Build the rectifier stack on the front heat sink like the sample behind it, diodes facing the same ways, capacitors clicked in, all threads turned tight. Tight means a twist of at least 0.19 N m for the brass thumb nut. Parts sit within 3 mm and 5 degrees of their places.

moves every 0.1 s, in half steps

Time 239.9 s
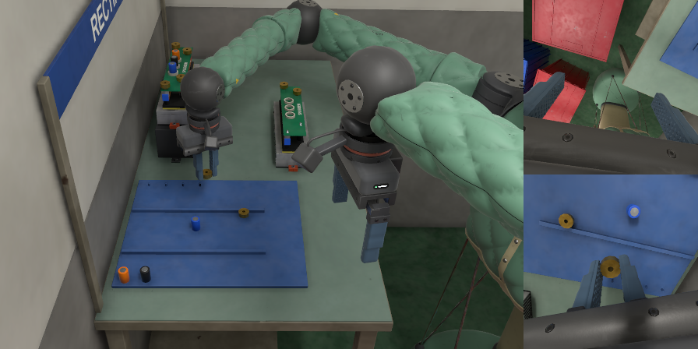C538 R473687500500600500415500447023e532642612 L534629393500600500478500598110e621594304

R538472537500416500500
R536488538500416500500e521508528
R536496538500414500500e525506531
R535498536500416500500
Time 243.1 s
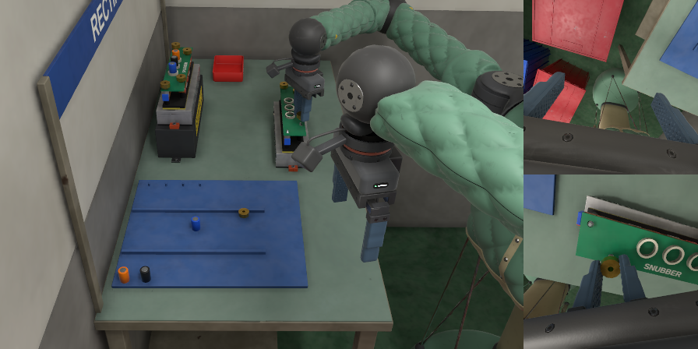C538 R528687560499600500451500587023e599656661 L534628393500600500478500598110e621594304

R502500499
hold
hold
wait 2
R503496497
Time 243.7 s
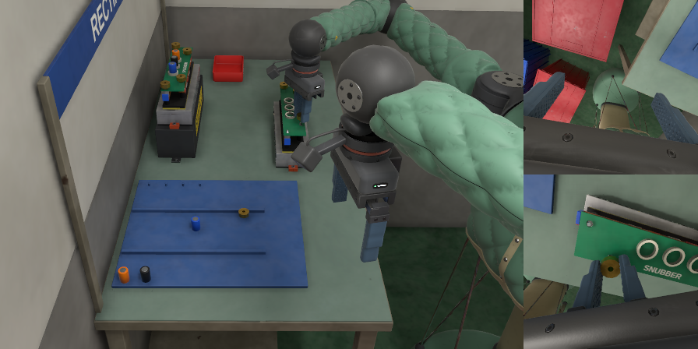C538 R528688560499600500449500586023e599656661 L534629394500600500478500598110e621594304

hold
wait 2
R501498497
R501500497
R502502499
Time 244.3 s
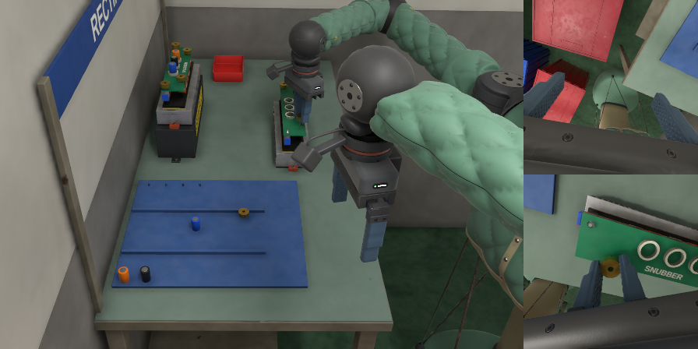C538 R528688560499600500449500586022e599656661 L534629393500600500478500598110e621594304

R502504499
R502506499
R502508499
hold
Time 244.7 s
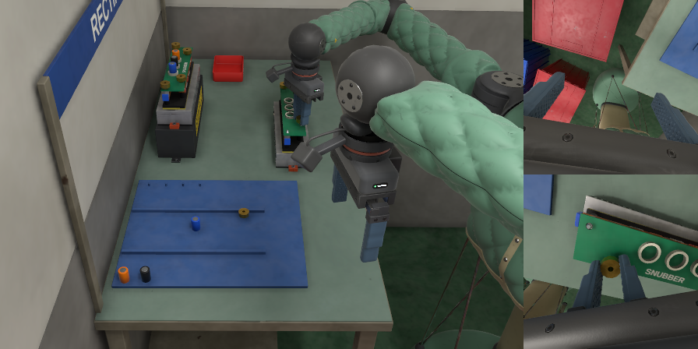C538 R527690560499600500449500586022e599656662 L534629393500600500478500598110e621594304

R504500499
hold
hold
hold
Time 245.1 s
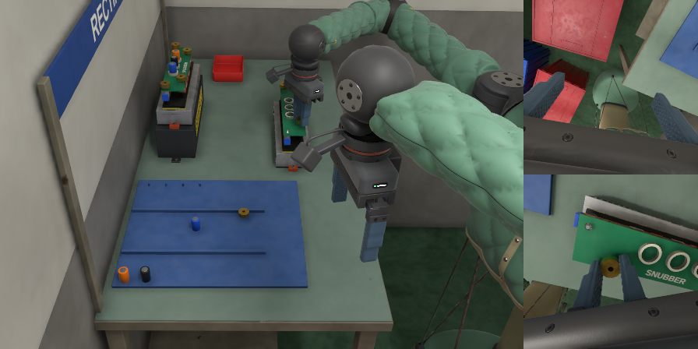C538 R527691560499600500449500586022e600656662 L534629394500600500478500598110e621594304

R503498497500526500500
R503498497500556500500
R503498497499582498500
R503498497499602498500
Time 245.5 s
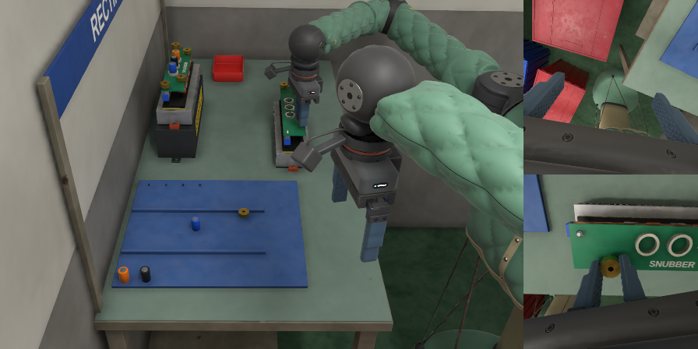C538 R527691560500600500481500598022e599656661 L534629394500600500478500598110e621594304

R503498497500610500500
R503498497500610500500
R503498497500610500500
R503498497500612500500
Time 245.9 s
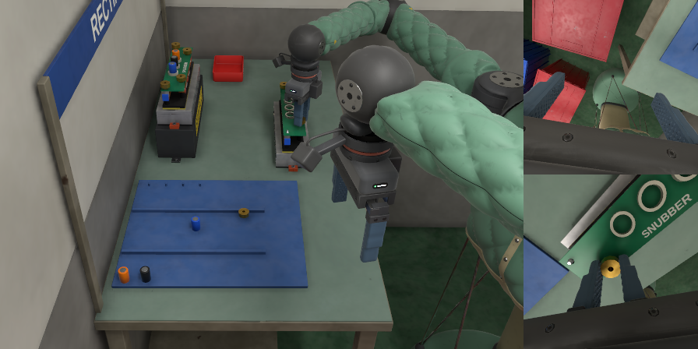C538 R527691560500600500558500581022e599656661 L534629394500600500478500598110e621594304

R503498497500612500500
R503498497500612500500
R503498497498612501500
R503498497498610501500
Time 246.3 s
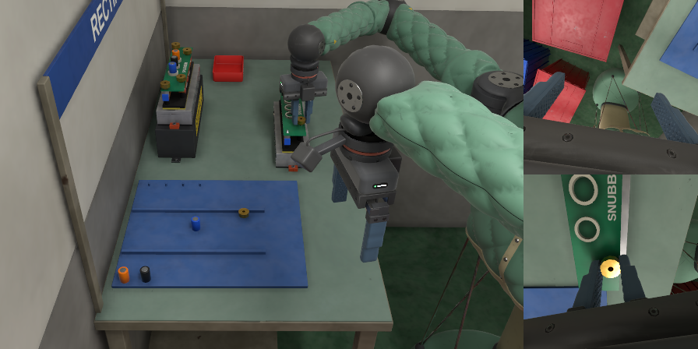C538 R527691560500600500597500524022e599656661 L534629393500600500478500598110e621594304

R501498497500610500500
R500498496500610500500
R500498496500610500500
R501498497500610500500
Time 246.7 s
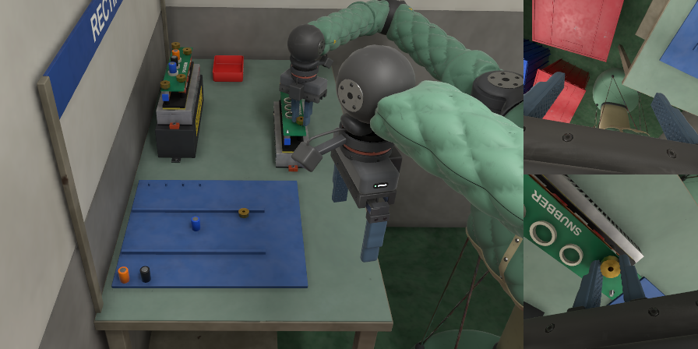C538 R527691560500600500585500447022e599656661 L534628394500600500478500598110e621594304

R501498497501612502500
R501498497501614502500
R501498497501612502500e494498496
R501498497500612500500
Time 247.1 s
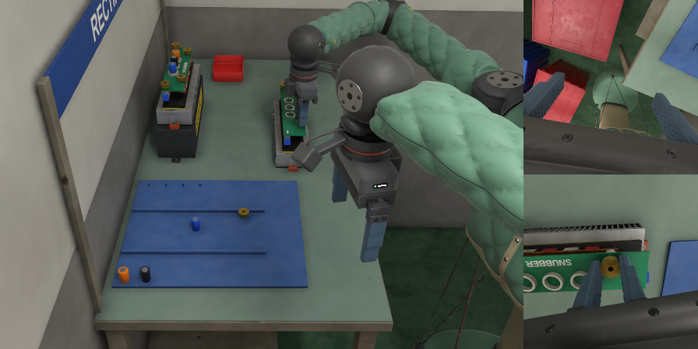C538 R527691560500600500509500400022e599656661 L534629394500600500478500598110e621594304

R501498497500608500500
R501498497501608502500
R501498497501610502500
R501498497500610500500
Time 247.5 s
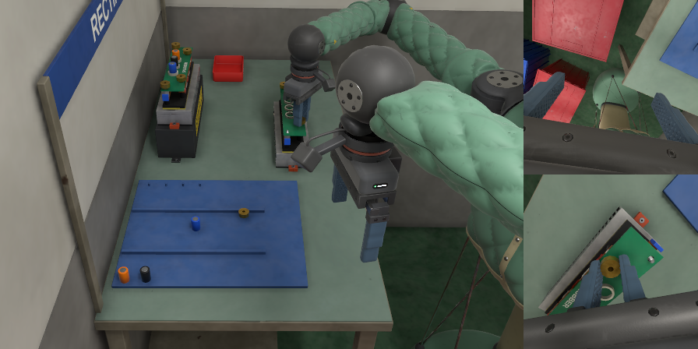C538 R527691560500600500443500418022e599656661 L534629393500600500478500598110e621594304

R501498497500610500500
R501498497501612502500
R501498497501608502500
R501498497500598500500
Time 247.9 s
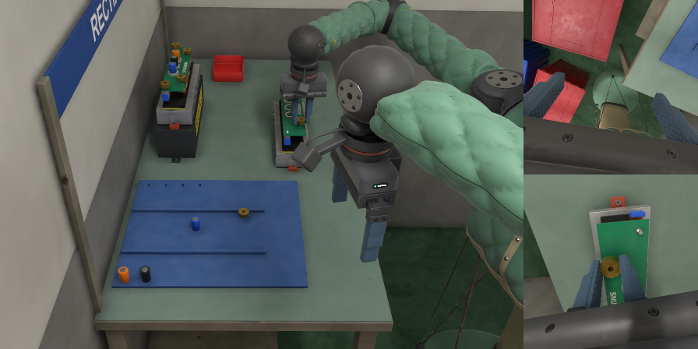C538 R527691560500600500401500484022e599656661 L534629394500600500478500598110e621594304

R501498497498576501500
R501498497501546502500
R501498497500518500500
hold
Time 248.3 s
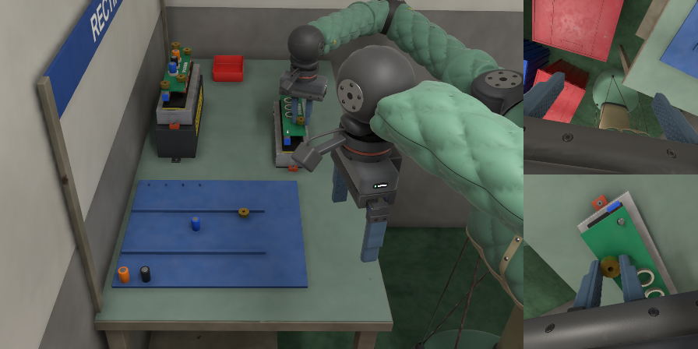C538 R527691560500600500405500531022e599656661 L534629394500600500478500598110e621594304

hold
R501498497500500500510
hold
hold
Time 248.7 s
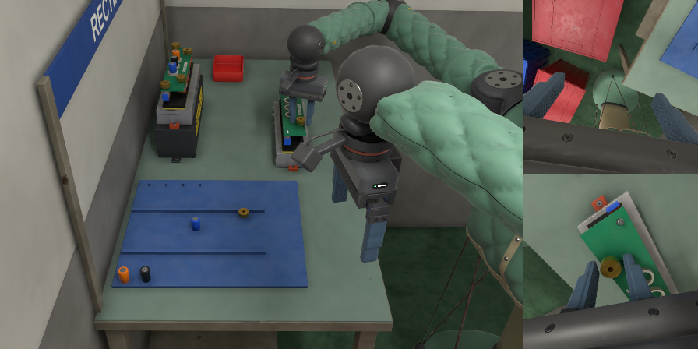C538 R527691560500600501405500532032e599656661 L534629393500600500478500598110e621594304

hold
R504496499499488503500
R504496499499464503500
R504496499500436500500
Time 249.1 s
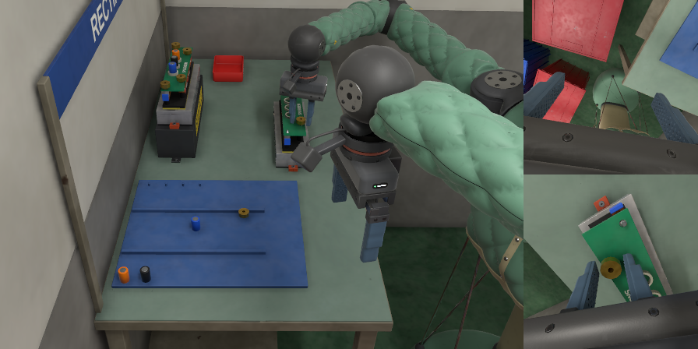C538 R527691560499600500402499521032e600656662 L534629394500600500478500598110e621594304

R502496499502410499500
R502496499502398499500
R502496499500392500500
R502496499500388500500
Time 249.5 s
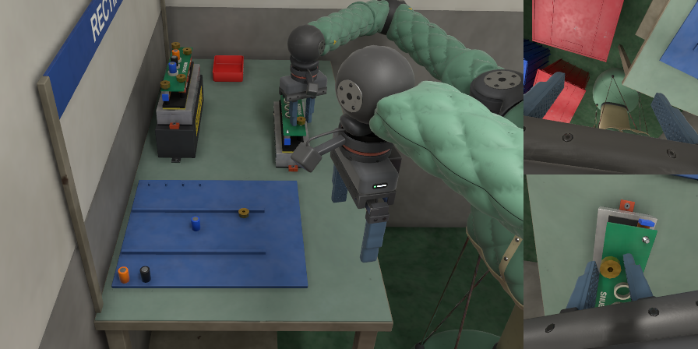C538 R527691560500600500413500451032e599656661 L534629393500600500478500598110e621594304

R504496499500390500500
R503496497500390500500
R501496497500388500500
R502498499500388500500
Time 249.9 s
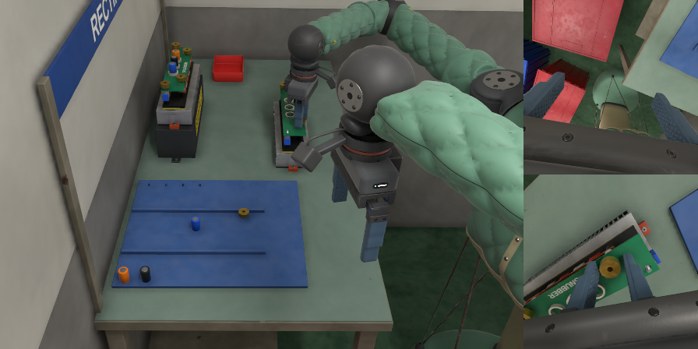C538 R527691560500600500475500403032e599657661 L534629394500600500478500598110e621594304

R502498499500388500500
R502496499500388500500
R502496499500390500500
R504496499500386500500
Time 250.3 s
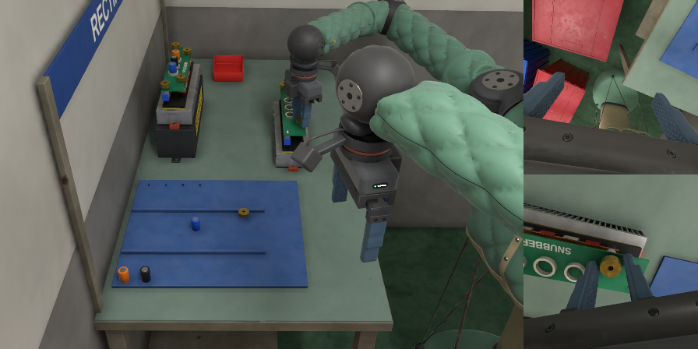C538 R527691560500600500555500416032e599657661 L534629393500600500478500598110e621594304

R503496497500390500500
R501496497500392500500
R502498499500388500500
R502498499500388500500
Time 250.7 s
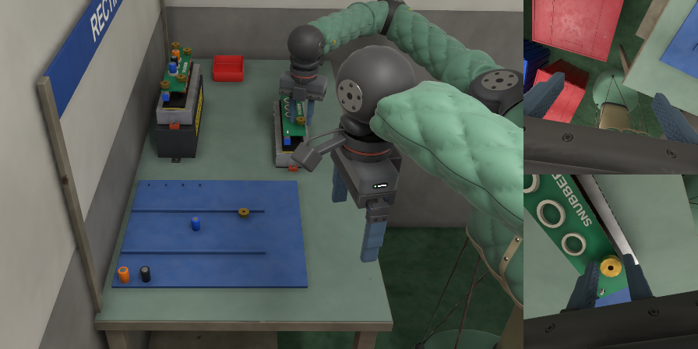C538 R527691560500600500596500472032e599657661 L534629393500600500478500598110e621594304

R504496499500390500500
R504496499500388500500
R502496499500390500500
R502498499500388500500
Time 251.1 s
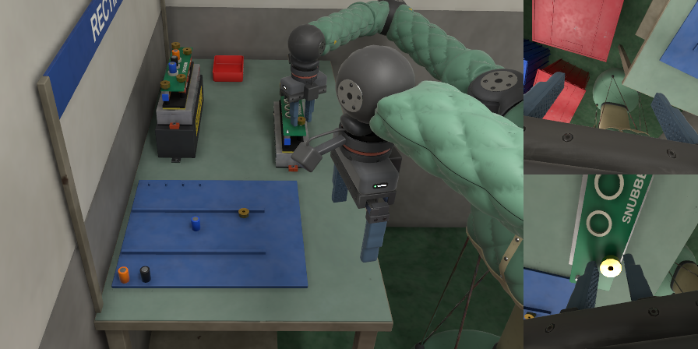C538 R527691560500600500580500560032e599657661 L534629393500600500478500598110e621594304

R501498497500388500500
R502496499500386500500e490500497
R502496499500388500500
R504496499500398500500
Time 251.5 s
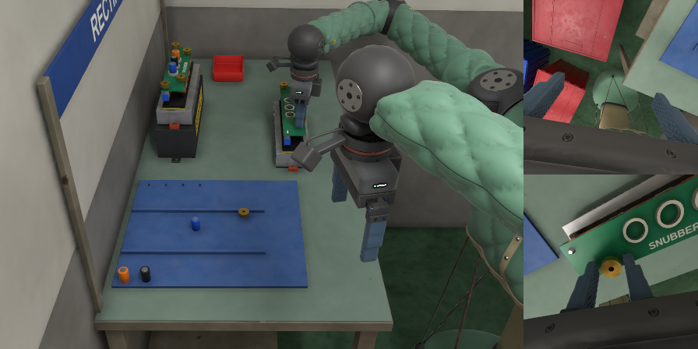C538 R527691560500600500521500598032e599656661 L534628394500600500478500598110e621593304

R504498499502414499500
R502496499502438499468
R501496497500468500500
hold
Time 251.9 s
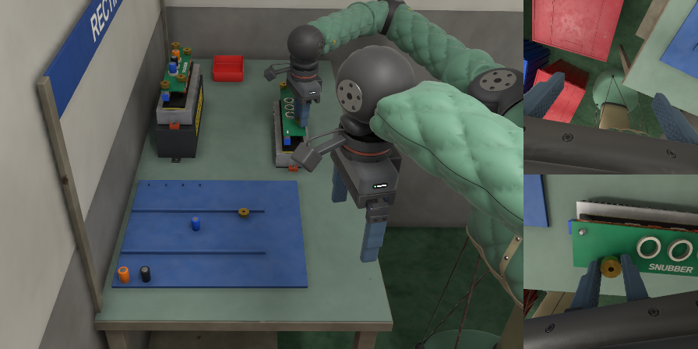C538 R527691560500600501466500594027e599657661 L534629393500600500478500598110e621593304

hold
R503496497500512500500
R503496497500536500500
R503496497500564500500
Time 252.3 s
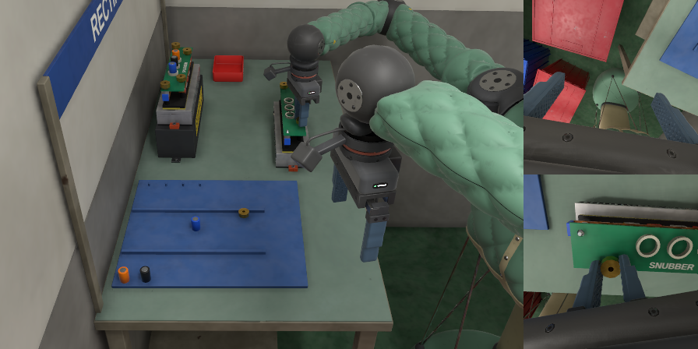C538 R527691560500600500470500595022e599657661 L534629394500600500478500598110e621593304

R503498497500590500500
R503498497501606502500
R503498497501612502500
R503498497500614500500
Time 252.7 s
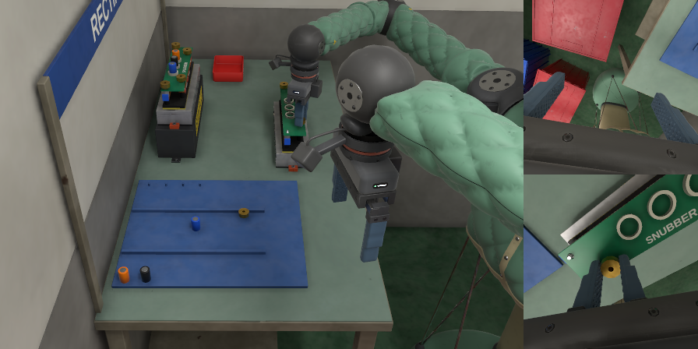C538 R527691560500600501535499594022e599657661 L534629394500600500478500598110e621593304

R503498497498612501500
R503498497498612501500
R503498497500614500500
R503498497500614500500
